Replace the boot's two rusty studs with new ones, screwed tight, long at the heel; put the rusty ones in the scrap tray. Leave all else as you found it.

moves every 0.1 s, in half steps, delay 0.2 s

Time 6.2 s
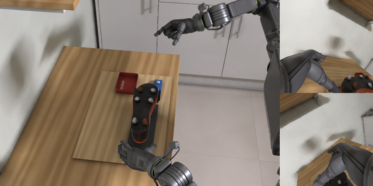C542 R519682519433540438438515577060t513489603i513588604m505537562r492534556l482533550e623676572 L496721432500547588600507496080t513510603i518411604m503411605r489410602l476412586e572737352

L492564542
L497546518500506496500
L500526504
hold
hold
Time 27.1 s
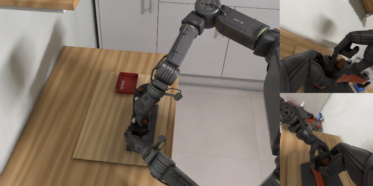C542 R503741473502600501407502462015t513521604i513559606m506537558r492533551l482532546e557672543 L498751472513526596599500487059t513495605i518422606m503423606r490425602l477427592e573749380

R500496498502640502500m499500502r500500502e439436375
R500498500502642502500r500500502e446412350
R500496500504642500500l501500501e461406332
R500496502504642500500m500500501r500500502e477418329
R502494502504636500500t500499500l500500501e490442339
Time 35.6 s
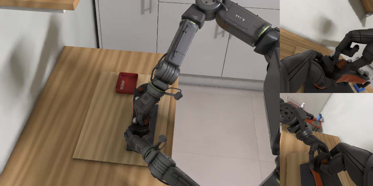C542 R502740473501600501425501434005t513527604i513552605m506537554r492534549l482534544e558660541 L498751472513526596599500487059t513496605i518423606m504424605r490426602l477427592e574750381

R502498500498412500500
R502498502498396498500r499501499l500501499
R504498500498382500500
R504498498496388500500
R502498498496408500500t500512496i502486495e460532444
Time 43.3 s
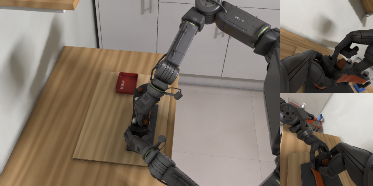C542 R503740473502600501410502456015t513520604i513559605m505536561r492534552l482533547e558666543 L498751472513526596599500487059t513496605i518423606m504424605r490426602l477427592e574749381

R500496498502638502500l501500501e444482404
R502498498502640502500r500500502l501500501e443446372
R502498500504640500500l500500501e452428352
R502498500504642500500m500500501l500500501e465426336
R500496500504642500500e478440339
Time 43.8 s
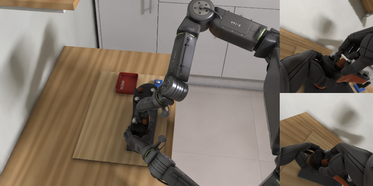C542 R502740473501600499415501552015t513520604i513559605m505536562r492534555l482533549e548661523 L498751472513526596599500487059t513496605i518423606m504424605r490426602l477427592e574749381

R500494500502630502500e488462357
R502494498502608502500e497478386
R502494498500576500500r500499500l500500501e499490420
R502496500500542500500
hold
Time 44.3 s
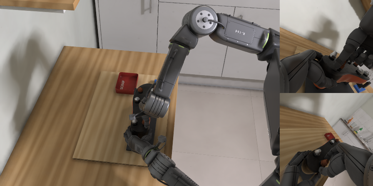C542 R502740473500600500487500599015t513520604i513559605m505536562r492534555l482533550e545652496 L498751472513526596599500487059t513496605i518423606m504424605r490426602l477427592e574749381

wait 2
Rt500502500i500498500
R504498500500500498500t500504500i500496500
Ri500496500
R504500502500494500500t500504500i500495500
R502500502500474500500t500503500i500496500e499502520
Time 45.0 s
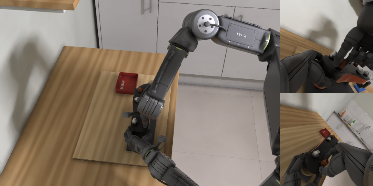C542 R502740473500600500494500600012t513522604i513557605m505536562r492533555l482533550e545652494 L498751472513526596599500487059t513496605i518423606m504424605r490426602l477427592e574749381

R502500502500446500500t500503500e503496536
R502498502500412500500t500504499i500496499
R504498502500386500500t500511497i501489496m500500498r500501498l500500498e515478571
R504498500500368500500t501518494i503482493m500500497r500500497l501500498e516500609
R504498500500362500500e519524637
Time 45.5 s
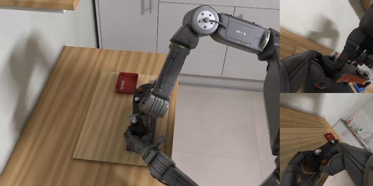C542 R502740473501600500459500591007t514525604i513553605m505536562r492533555l482533550e547649502 L498751472513526596599500487059t513496605i518423606m504424605r490426602l477427592e574749381

R504498500498360500500t500518493i503483493m500500497r500500498l501500498e528546655
R504498500498362502500i503482493r500500498e538560654
R504498502498362502500t500517494m500500497r500500498l500500498e546562638
R504498502498364502500r500500498l500500498e549552614
R504498502498378502500
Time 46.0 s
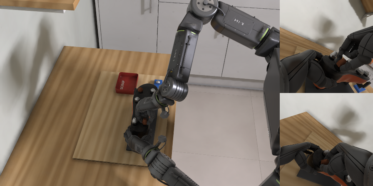C542 R502740473501600501401501513005t513527604i513552605m505536558r492534551l483533547e553657531 L498751472513526596599500487059t513496605i518423606m504424605r490426602l477427592e574749381

R502498502498396500500m500500497r500500498l500500498e525500535
R502498500498410500500
R498498500498416500500e505516514
R498496500498418502500m500501499r500501499l500501499e505564528
R498498500498418500500e505608536
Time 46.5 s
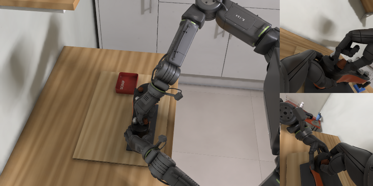C542 R503740473501600502424501435005t512527604i513553605m505536554r492533549l482533545e558659541 L498751472513526596599500487059t512496605i518423606m504424605r490425602l477427592e574749381

R502498502498410500500
R502498502498392500500
R504498500496382500500m500501499r499501499l500501499
R504498498496392500500e458550446
R502498498496418500500t501510497i502489496
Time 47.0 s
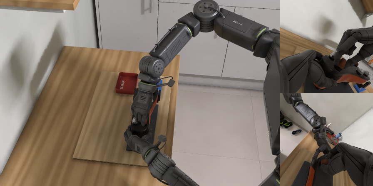C542 R502740473500600502482501402005t513527604i513552605m505537553r492534548l482534544e557679543 L498751473513526596599500487059t513496605i518423606m504424605r490426602l477427592e574750381

R502498498500452500500t500502500i500498500m500499501r501499501l500499501e475502463
R502496498500488500500t500499500i500501500
R504498500502526500500t500499500i500502500
R502498500502562502500t500499500i500502500
R502500500502598502500t500498500i500502500e536460549
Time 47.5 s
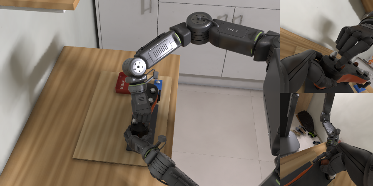C542 R502740473500600499526499403008t513525604i513554605m505537553r492534548l482534544e553682538 L498751472513526596599500487059t513496605i518423606m504424605r490426602l477427592e574750381

R502498500500616502500t500497500i500503500
R504496498498614502500e523412519
R504498498498604502500e512408496
R506498498498596500500t500499500m500500501r500500501l500500501e504436490
R506498498498596498500t500499500m500500505r499500503l501499503
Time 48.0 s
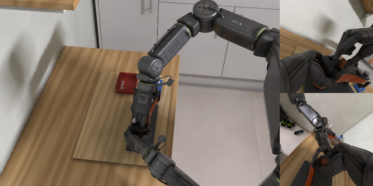C542 R502740473499600502455501411013t512522604i513558605m505537554r493534548l482534544e559668544 L498751472513526596599500487059t513496605i518423606m504424605r490426602l477427592e574749381

R502496498498600500500t500498500i500501500r499499503
R498496498498612502500m500500505l500500503
R498496498500624504500m500499503r500500502l500500501
R498496498500634504500m500499503r500500502l500500501e453516436
R500498498502640504500m500500502l501499502e444478404
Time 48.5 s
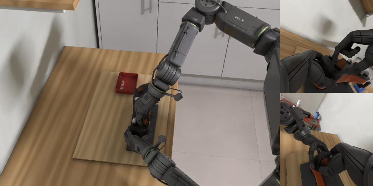C542 R503740473502600501406502466015t512520604i513559605m505537559r492533552l482533547e557667541 L498751472513526596599500487059t513496605i518423606m504424605r490426602l477427592e574749381

R502498498502640502500r500500502e443444368
R502498500504640500500m500501501e452424346
R502496500504640500500l500500501e467426337
R502496500504642500500r500501501e479444337
R502494500502628500500t500501500i500499500e490464361
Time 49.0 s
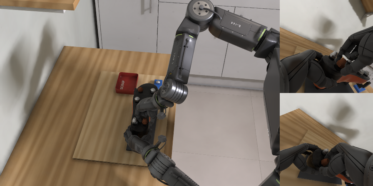C542 R502740473501600499422501562015t512520604i513559605m505536562r492533554l482532549e546657516 L498751472513526596599500487059t513496605i518423606m504424605r490426602l477427592e574749381

R502494498502608500500t501507499i501493499l500500499e496482388
R502496498500572500500t500502500i499498500l500501500e499492424
Rt500504500i500496500
R502498500500498500500i500497501l500500501e500502498
R502498502500464500500t500503500i500496500e501498522
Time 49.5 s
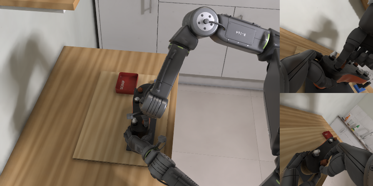C542 R502740473500600500490500600010t513523604i513555605m505537562r492534555l482533550e546651494 L498751472513526596599500487059t513496605i518423606m504424605r490426602l477427592e574749381

R502498502500426500500i500498499
R504498502500394500500t501509498i501492497m500500499r500500499l500500498e511478563
R504500500500374500500t501516494i502486494m500500497r500500497l501500498e514494603
R504500500498364500500t501519493i503484494e514524637
R504500500498360500500i503483494m500500497l501500498e524542653
